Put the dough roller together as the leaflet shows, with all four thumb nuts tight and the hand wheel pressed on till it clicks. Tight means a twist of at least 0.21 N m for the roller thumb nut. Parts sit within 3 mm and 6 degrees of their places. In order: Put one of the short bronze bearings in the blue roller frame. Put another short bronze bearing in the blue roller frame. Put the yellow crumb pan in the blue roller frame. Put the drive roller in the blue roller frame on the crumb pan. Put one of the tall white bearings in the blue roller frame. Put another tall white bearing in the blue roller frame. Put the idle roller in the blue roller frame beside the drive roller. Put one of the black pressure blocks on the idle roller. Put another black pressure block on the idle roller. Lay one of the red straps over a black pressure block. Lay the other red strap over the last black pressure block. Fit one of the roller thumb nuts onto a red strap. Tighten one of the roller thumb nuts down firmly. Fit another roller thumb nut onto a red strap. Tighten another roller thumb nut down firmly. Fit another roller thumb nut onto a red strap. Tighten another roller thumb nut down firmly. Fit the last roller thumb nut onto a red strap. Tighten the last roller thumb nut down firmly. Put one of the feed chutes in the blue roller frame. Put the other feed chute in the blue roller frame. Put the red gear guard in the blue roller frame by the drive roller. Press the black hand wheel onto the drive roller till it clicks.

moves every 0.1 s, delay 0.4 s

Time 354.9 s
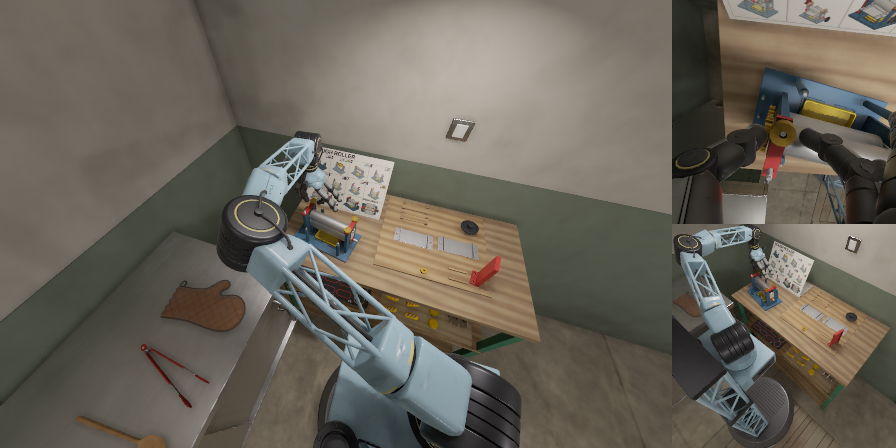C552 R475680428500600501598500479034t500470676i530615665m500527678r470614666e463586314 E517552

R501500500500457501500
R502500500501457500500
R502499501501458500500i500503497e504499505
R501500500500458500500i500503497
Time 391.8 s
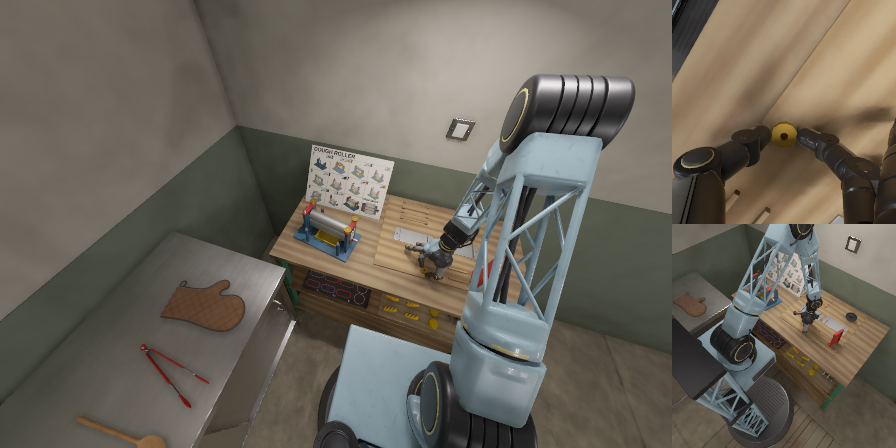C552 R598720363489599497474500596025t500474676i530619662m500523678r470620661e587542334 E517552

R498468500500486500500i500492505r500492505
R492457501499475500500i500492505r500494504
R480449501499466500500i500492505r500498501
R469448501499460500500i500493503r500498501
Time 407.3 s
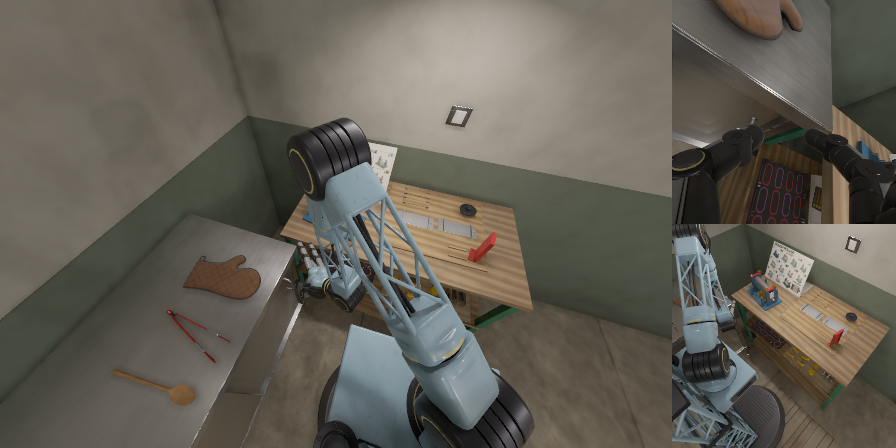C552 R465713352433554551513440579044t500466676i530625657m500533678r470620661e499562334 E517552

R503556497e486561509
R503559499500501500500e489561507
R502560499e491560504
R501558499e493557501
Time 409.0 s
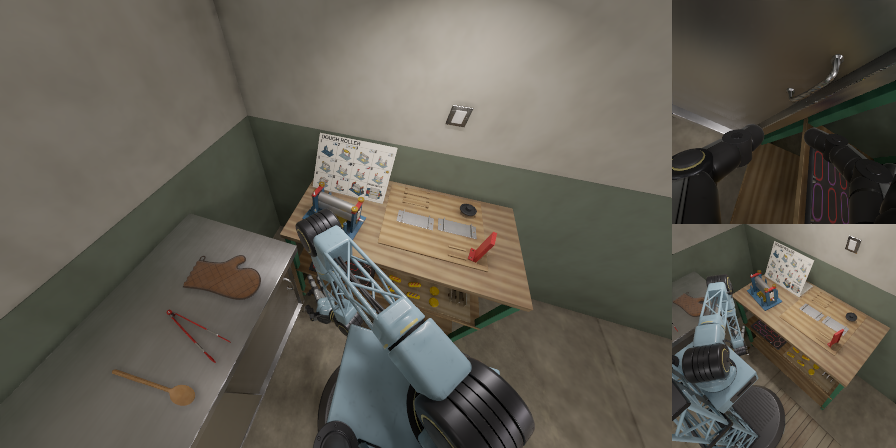C552 R469779349433554551513440579044t500466676i530625657m500533678r470620661e491635349 E517552

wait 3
R501502499
R501506499e495505497
R501513500e495511497
R501519500e496517498
R501524500e497522498
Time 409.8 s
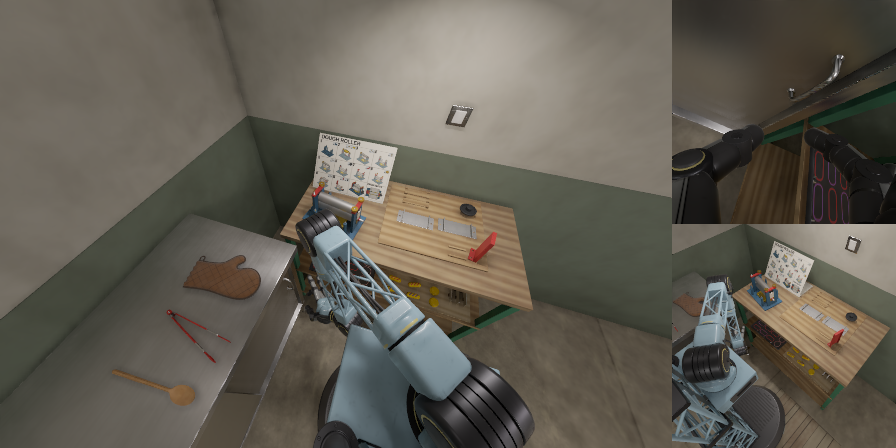C552 R469779349433554551513440579044t500466676i530625657m500533678r470620661e491635349 E517552

R501527500e497526498
R500526500e497524498
R500523500e497522498
R501523500e495521497
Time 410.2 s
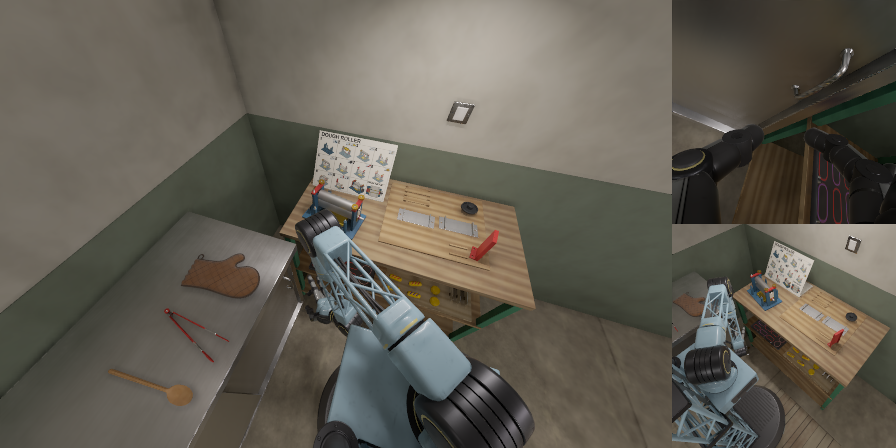C552 R469779349433554551513440579044t500466676i530625657m500533678r470620661e491635349 E517552

R501522500e496521497
R501519499e496517498
R501519500e497518498
R501519500e496518498
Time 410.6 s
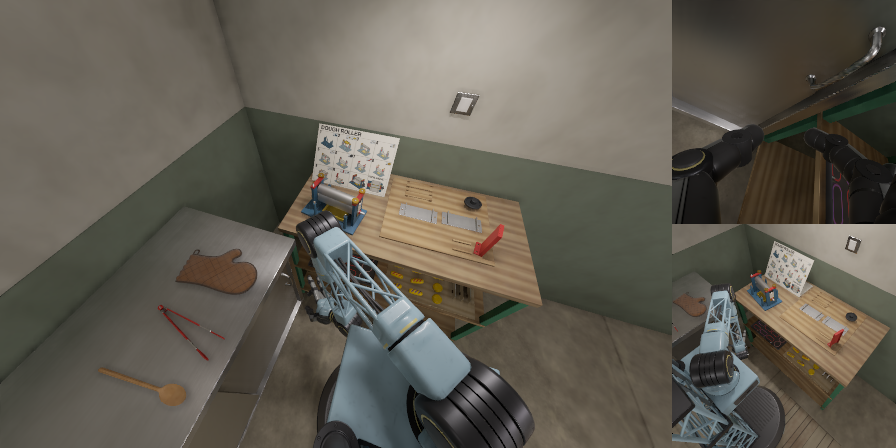C552 R468781349433554551513440579044t500466676i530625657m500533678r470620661e491637349 E517552

R500521500e496520498
R501523499e496521498
R501523500e497522498
R501520500e497519498
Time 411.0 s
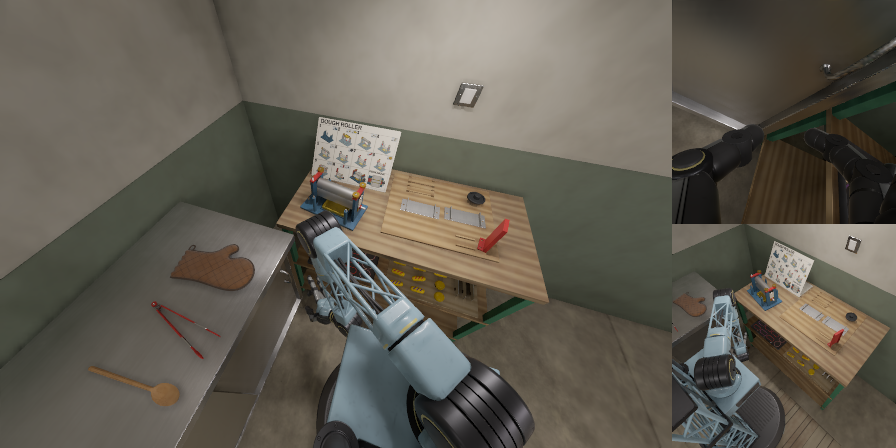C552 R468781349433554551513440579044t500466676i530625657m500533678r470620661e491637349 E517552

R501515500e496514498
R501509500e495507498
R500503500
hold
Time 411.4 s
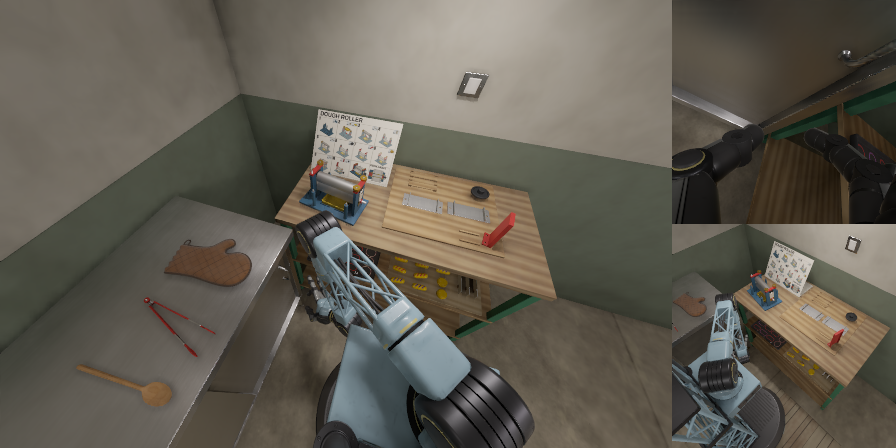C552 R468781349433554551513440579044t500466676i530625657m500533678r470620661e491637349 E517552

R501501499
hold
hold
Rt500490501i500494505m500507501r500501499
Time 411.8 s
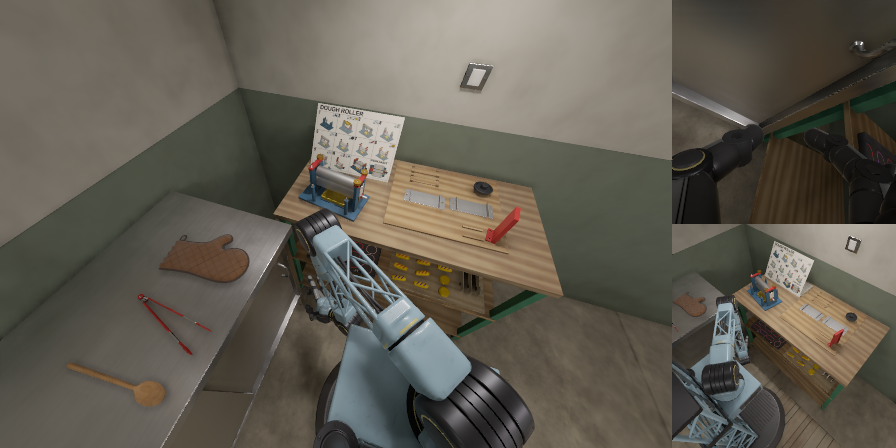C552 R468778349433554551513440579044t500466676i530625657m500533678r470620661e490634349 E517552

hold
Rt500490501i500494505m500507501r500501499
Rt500490501i500495504m500507501
Rt500490500i500495504m500507500
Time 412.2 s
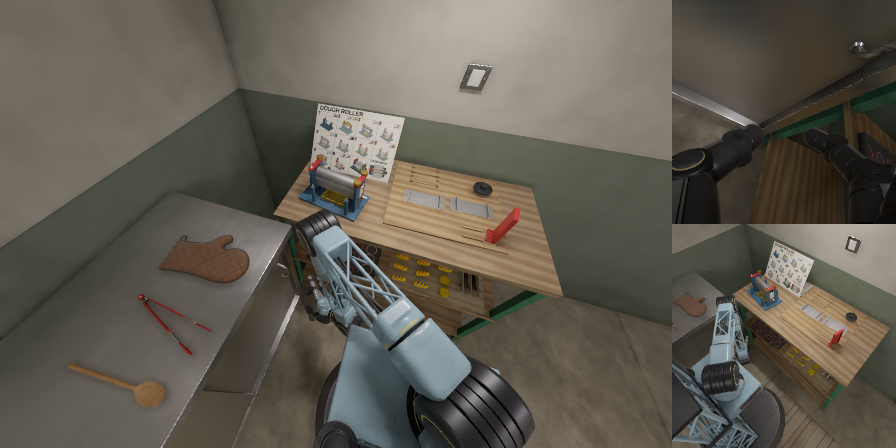C552 R468779349433554551513440579044t500465676i530624657m500533678r470620661e490635349 E517552

Rt500490500i500495504m500507500r500502498
Rt500490500i500495504m500507501
Rt500490499i500495504m500507500
Rt500490499m500507500r500503498
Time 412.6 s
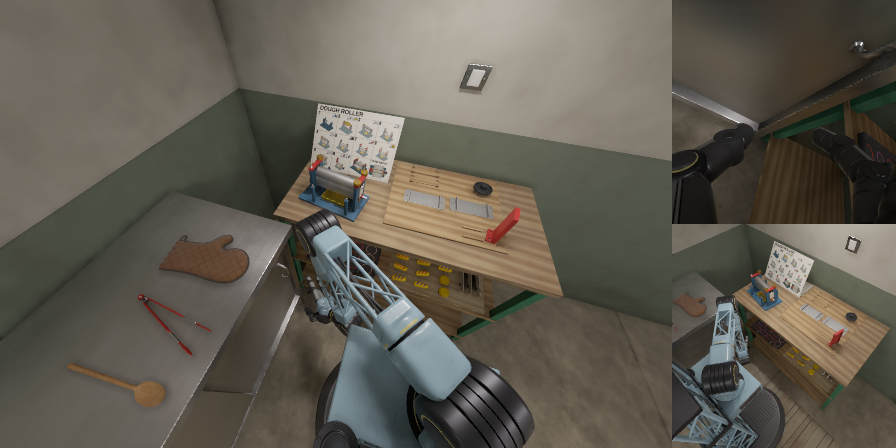C552 R468779349433554551513440579066t500453677i530617663m500542679r470618663e490635349 E517552

Rt500490499m500507500r500503498
Rt500490499i500499500m500507500
Rt500491499i500500499m500507500r500501499
Rt500492499i500500499m500507500r500502498
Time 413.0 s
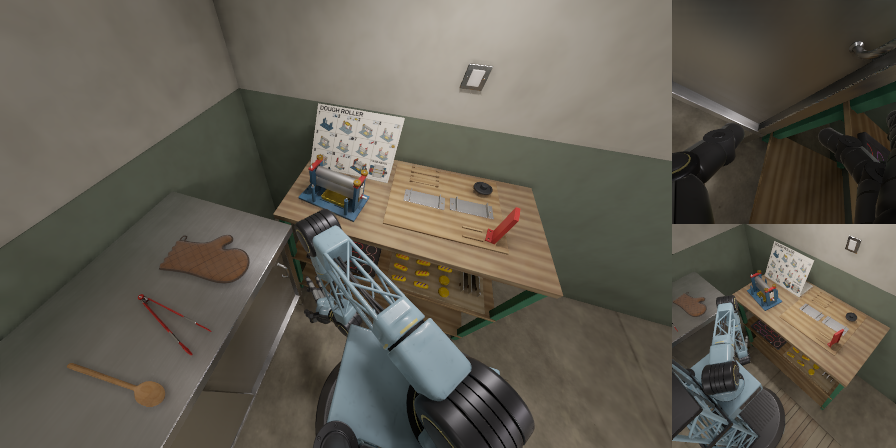C552 R468779349433554551513440579085t500442677i530611668m500551680r470615665e490635349 E517552

R501506500t500494499i500501500m500507499e497505498
R501513500t500495499i500499501m500507499r500502498e497512498
R501517500t500496500i500499501m500507499e497516498
R500514500m500507499r500503498e497513498
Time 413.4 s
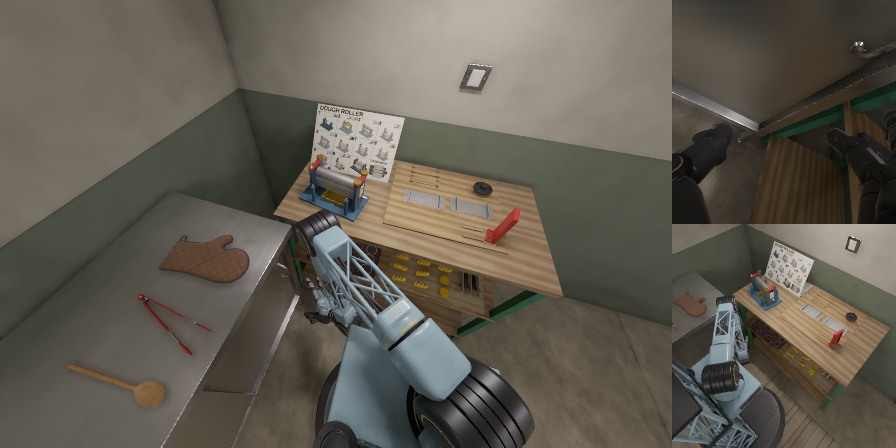C552 R468779349433554551513440579105t500431676i530609668m500559680r470617664e490635349 E517552

R500508500t500498500m500507499r500503498e497507498
Rt500497500m500507499
Rm500507499r500502498
Rm500507498r500502498
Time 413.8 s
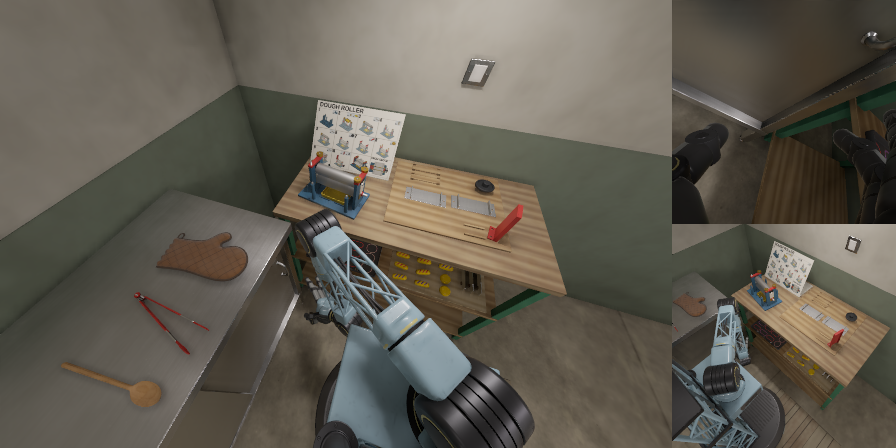C552 R468779349433554551513440579119t500426675i530609669m500568679r470614666e490634349 E517552

Rt500497500m500507498r500499500
Rm500506499r500496503
R501505503t500497500r500494504
R501511507t500497500m500503500r500495504
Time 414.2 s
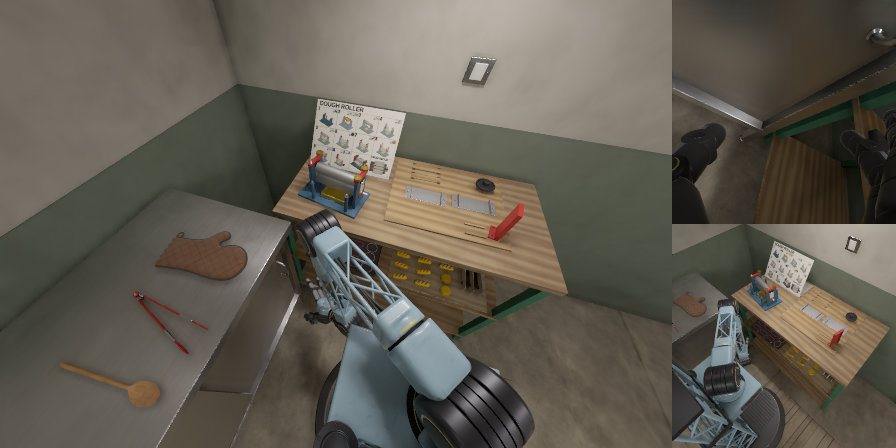C552 R468780349433554551513440579128t500423675i530609669m500575678r470616664e490635349 E517552

R501519514t500497500m500503500r500497502
R500527520t500497499m500503499r500498501
R500536527t500496499m500503499r500499500e504526499
R501542533m500503499r500499500e505531498
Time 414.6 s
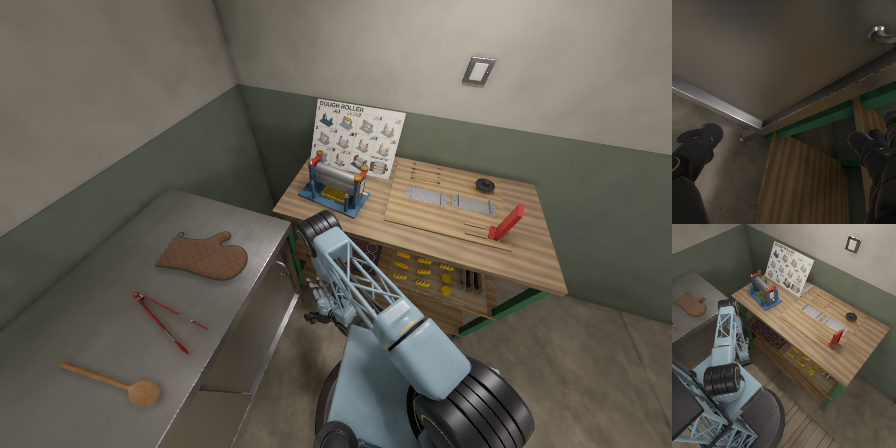C552 R468781350433554551513440579140t500420675i530609669m500583676r470612667e491636349 E517552

R501541532t500497499m500502500e507531498
R501536528t500497499e508528498
R501527521t500496499m500502500e505522497
R501519514t500495499m500502500
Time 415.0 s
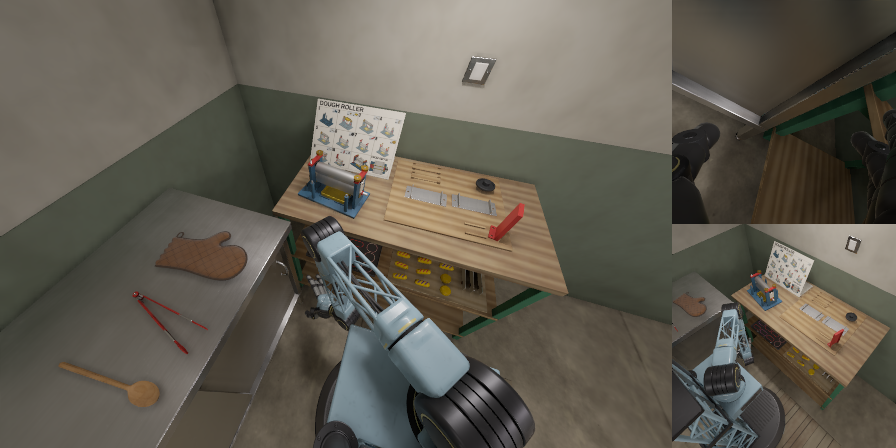C552 R468794360433553551513440579147t500416674i530609669m500586675r470610668e493644350 E517552

R501510508t500494499m500502500
R501505504t500494499m500502500
Rt500494498m500503499
R501501500t500493498m500503499
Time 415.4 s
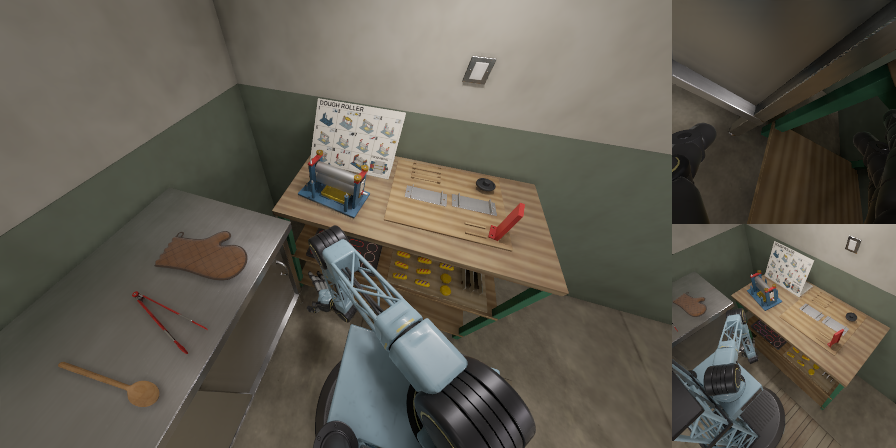C552 R468806370433553551513440579152t500413673i530609669m500589675r470609668e498656350 E517552

R501501500t500493497m500503499
Rt500493497
Rt500492497m500502500
Rt500493497
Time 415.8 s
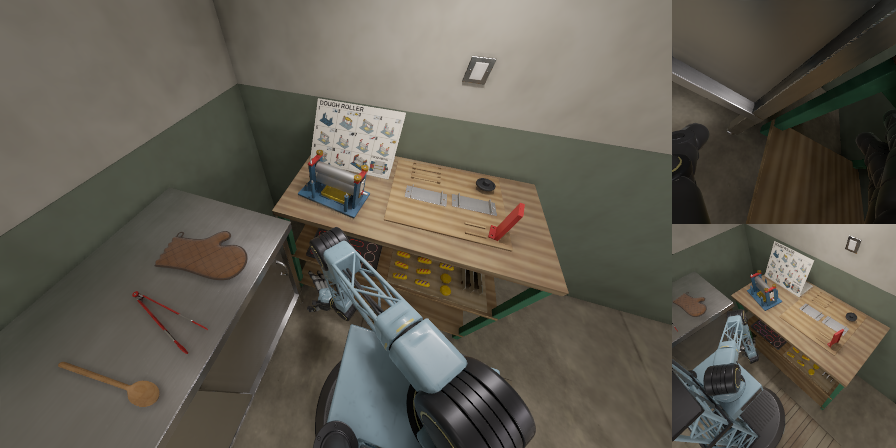C552 R468809373433554551513440579152t500405671i530609669m500592675r470609668e499658350 E517552

Rt500493496m500502499
Rt500493496m500503499
hold
hold
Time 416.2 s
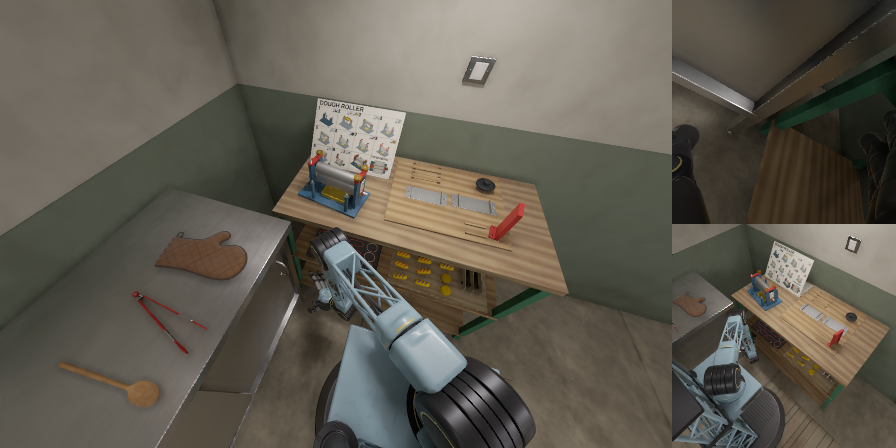C552 R468809373433554551513440579152t500396668i530609669m500595674r470609668e499658350 E517552

R501500500t500498499m500502499
Rm500502499 B500500501
R502501501 B500500503
R503501501 B500500505
R503501501500501500500m500501500 B500500506
R504500502 B500500507
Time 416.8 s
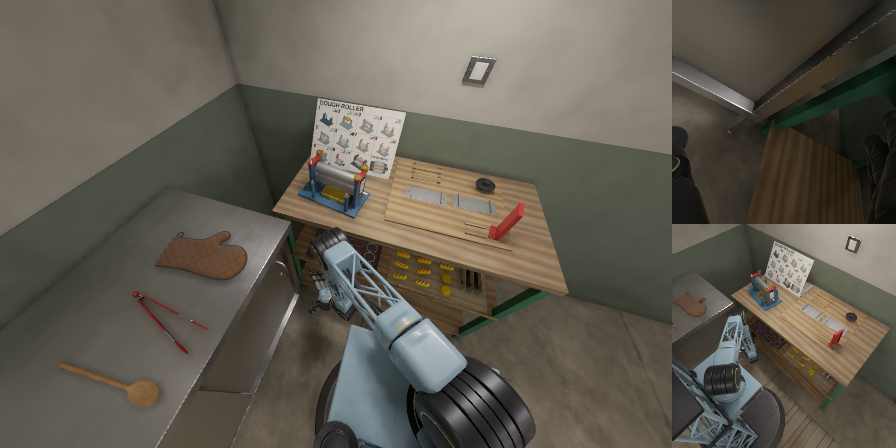C552 R468809373433554551513440579152t500388664i530609669m500599673r470609668e499658350 E517552

R506500503500501500500m500501500 B500500509
R507500504500501500500m500502499 B500500510
R508501505500502500500m500502499 B500500511
R510501506500502500500m500502499 B500500513
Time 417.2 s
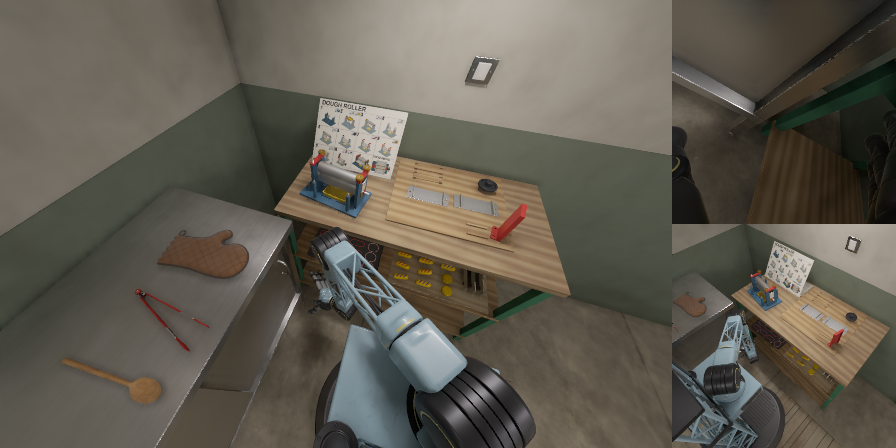C552 R469809373433554552513440579152t500387663i530609669m500601672r470609668e499658350 E517552

R512501506500502500500 B500500514
R513500506500502500500m500501500 B500500515
R514500507500503500500m500501500 B500500516
R515500508500503500500m500502500e502503501 B500500517
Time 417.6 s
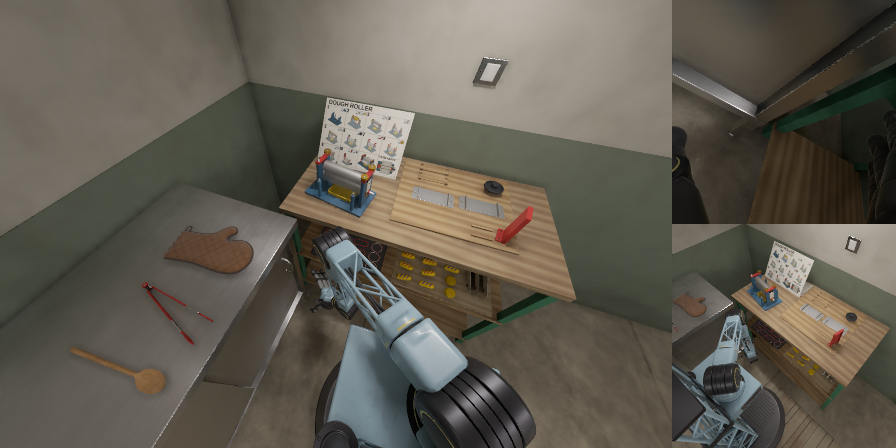C552 R471809375434554553514440579152t500387663i530609669m500602672r470609668e501658351 E517552

R516501508500503500500m500503499 B500500518
R517501508500504500500m500504498 B500500519
R519500509500504500500m500503498 B500500520
R520500509500504500500 B500500521
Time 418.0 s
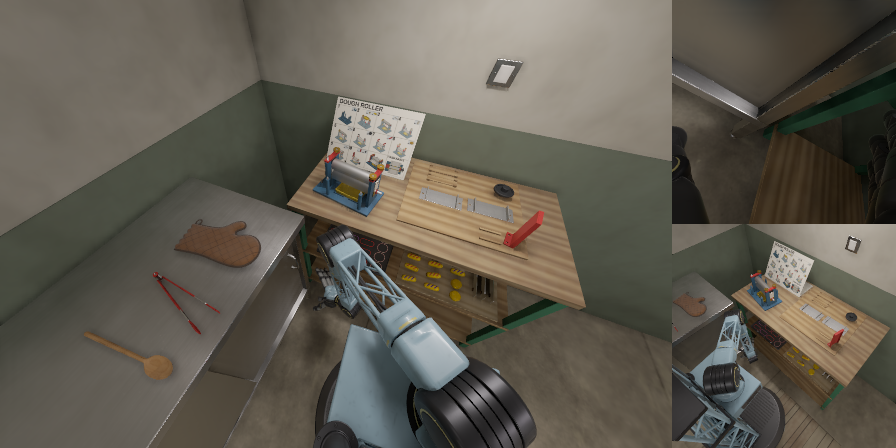C552 R477809378436554555517441578152t500387663i530609669m500604671r470609668e504658353 E517552

R521501509500504500500 B500500522
R522501509500504500500 B500500523
R523501509500504500500 B500500523
R524500509501504500500e509503503 B500500524
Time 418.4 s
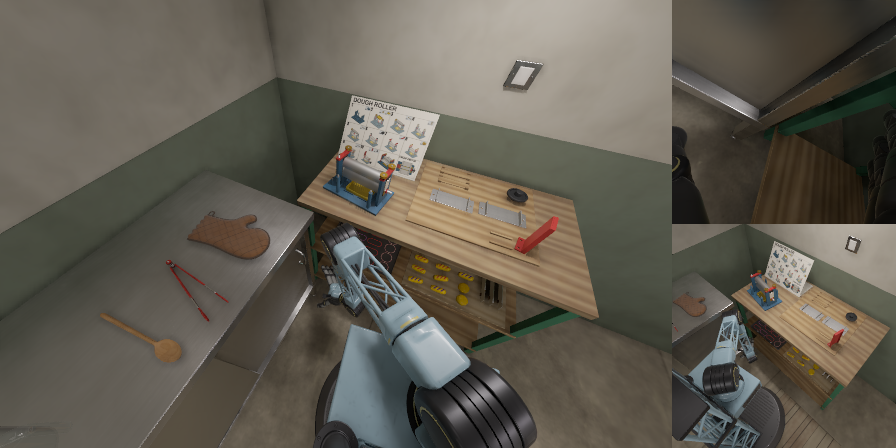C552 R483809381439554558521441578152t500387663i530609669m500608670r470609668e507658354 E517552

R526500509501505500500e508504502 B500500524
R526501509500505500500e509503503 B500500524
R527501509500505500500e512502504 B500500525
R527500509500505500500e510502503 B500500525
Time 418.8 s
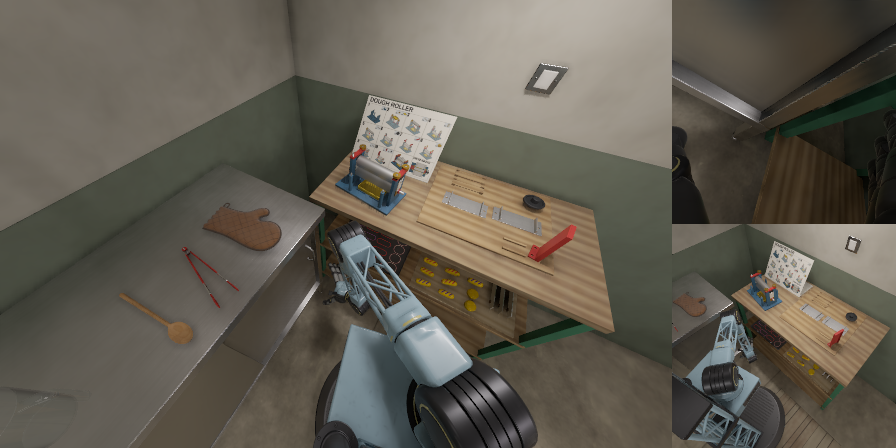C552 R494809386443554562526441576152t500387663i530609669m500609669r470609668e514658357 E517552

R527500508500505500500 B500500526
R526500506501505500500 B500500527
R526498505501505500500 B499500526
R528499505500505500500 B499500525
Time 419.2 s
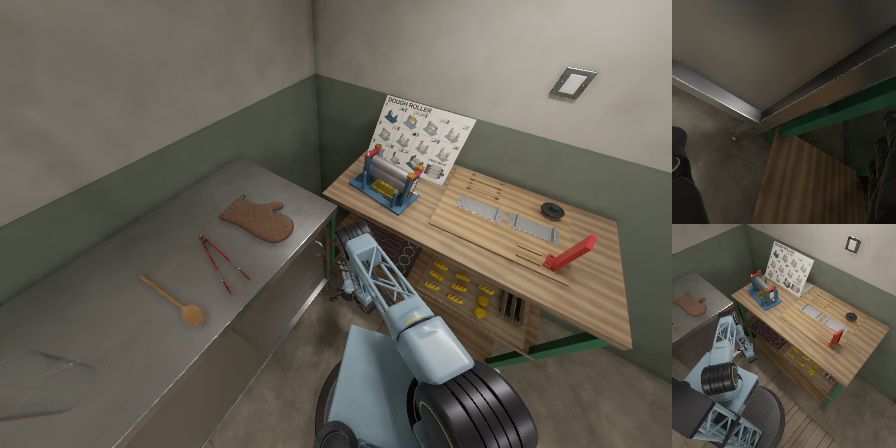C552 R505809389447554566531441574152t500387663i530609669m500609669r470609668e520659359 E517552

R529499505500505500500 B500500524
R530500505501505500500e511504502 B501500524
R529500505501505500500 B500500523
R527500504500505500500 B500500523
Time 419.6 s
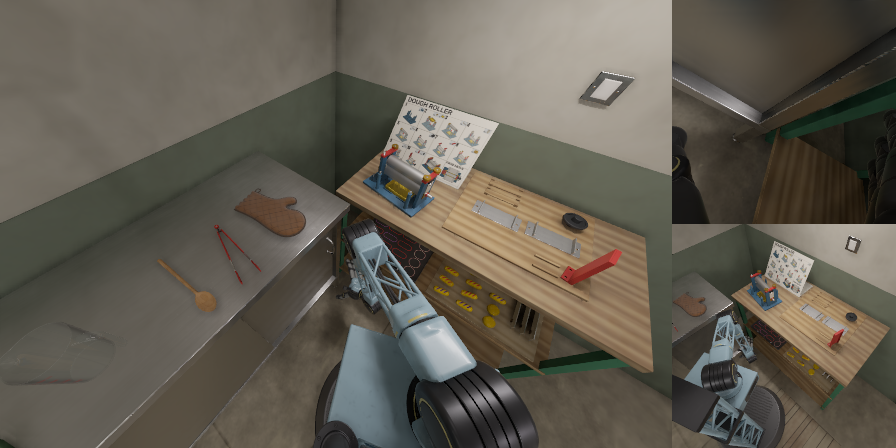C552 R514810390451554569536441572152t500387663i530609669m500609669r470609668e524660357 E517552

R528500503500505500500 B500500523
R527501503500505500500 B500500522
R526501502500505500500 B500500521
R525500501500505500500e508504500 B500500521
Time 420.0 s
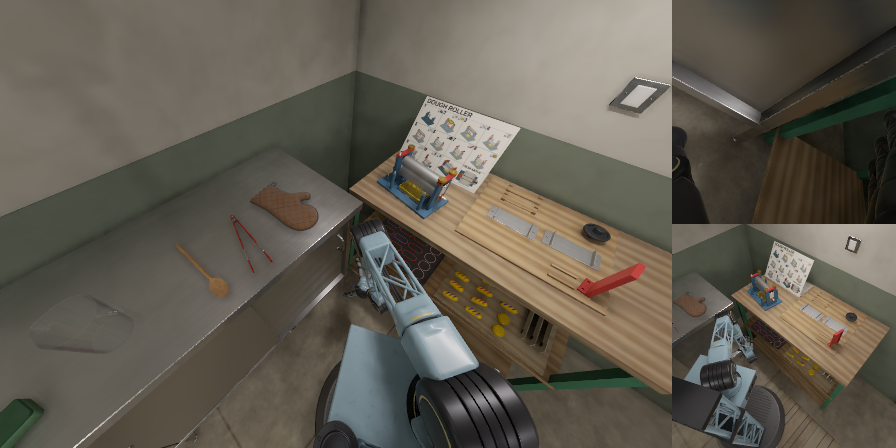C552 R528809392457554573542441569152t500387663i530609669m500609669r470609668e532661359 E517552

R525500501500505500500 B500500520
R523500501500504500500 B500500519
R524501500500504500500 B500500518
R523501500501504500500 B500500517
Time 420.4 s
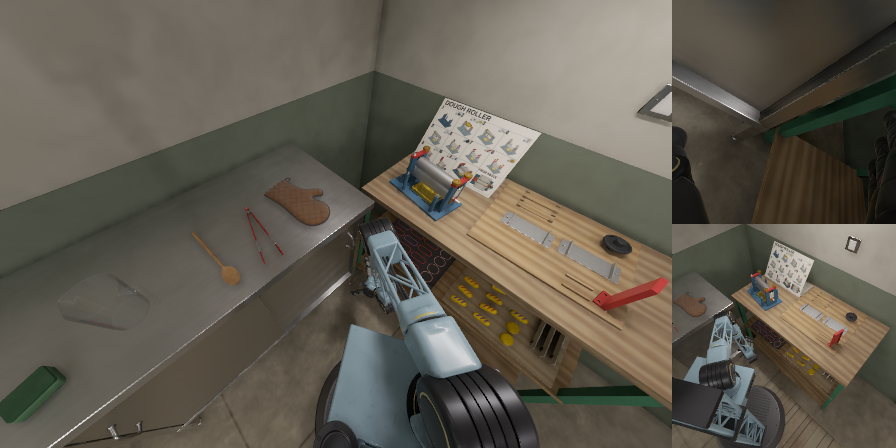C552 R540809394463554575547441566152t500387663i530609669m500609669r470609668e539661361 E517552

R521500500501504500500 B500500516
R520500499500503500500 B500500515
R518500499500503500500e503501500 B500500514
R517500499500503500500 B500500513
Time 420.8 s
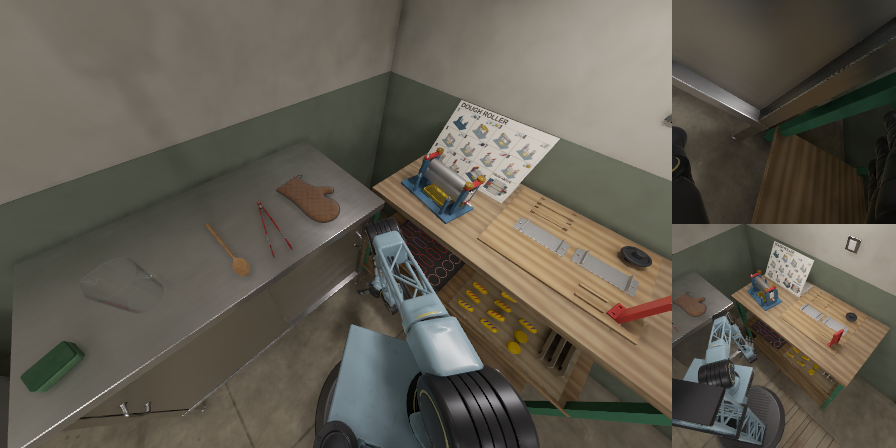C552 R549809394467554577551441563152t500387663i530609669m500609669r470609668e544662361 E517552

R516500499500503500500 B500500511
R515500499500503500500 B500500510
R513500499 B500500508
R511500499500502500500 B500500507
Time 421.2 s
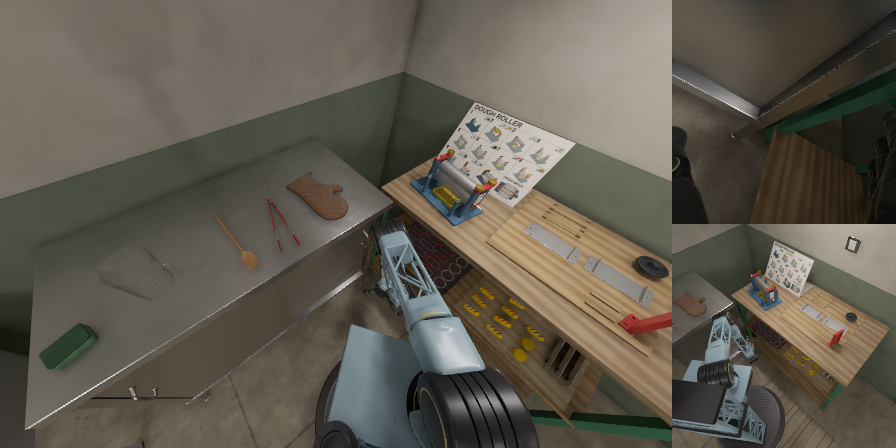C552 R559809394472554579554441560152t500387663i530609669m500609669r470609668e549663362 E517552

R511500499 B500500506
R509500499501502500500 B500500504
R507500499 B500500502
R506500499500501500500
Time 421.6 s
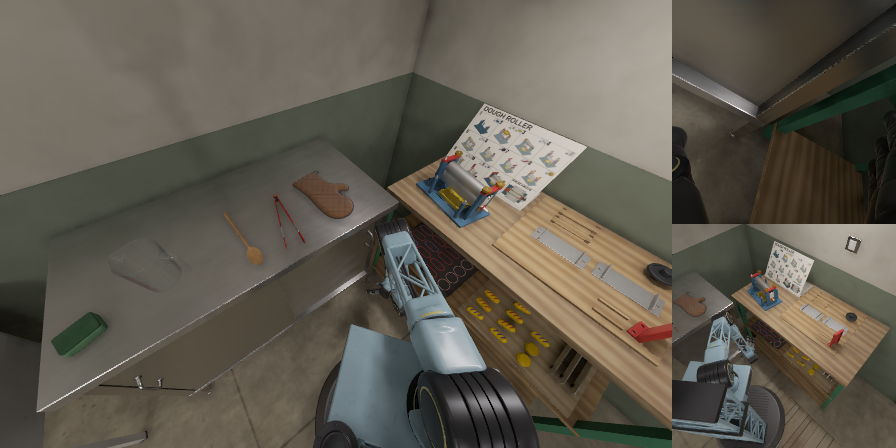C552 R565809394474554580556441558152t500387663i530609669m500609669r470609668e553663362 E517552

R505500499
hold
R502501499
hold
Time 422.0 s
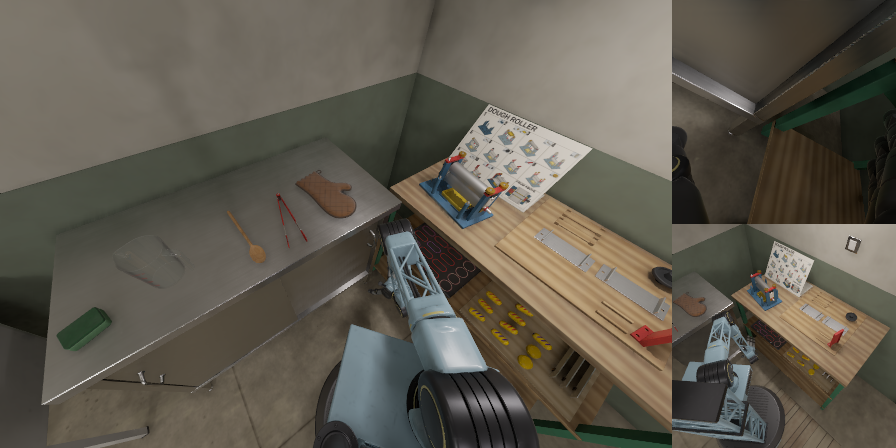C552 R569809394476554581558441556152t500387663i530609669m500609669r470609668e556664362 E517552

hold
hold
hold
R500504499e496503500
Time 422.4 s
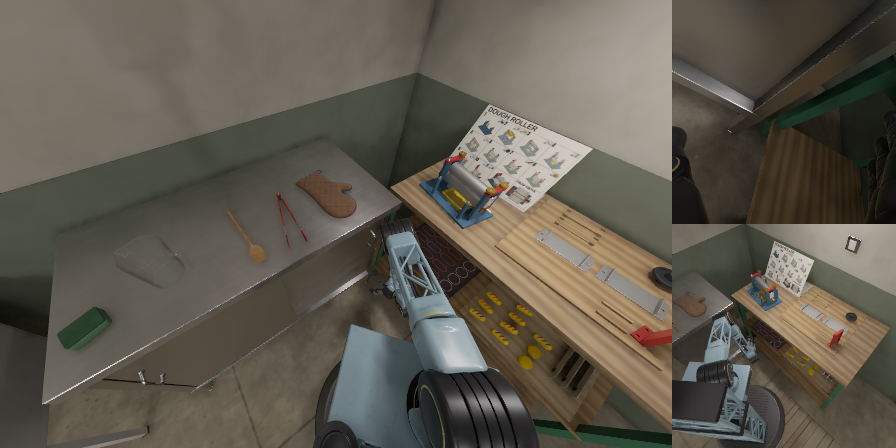C552 R570809394477554581558441556152t500387663i530609669m500609669r470609668e556664362 E517552

R500509499e496509500
R500515499e496514500
R501519500e496518500
R501523500e497522499
R500524500e498523499
R500523499e497522499
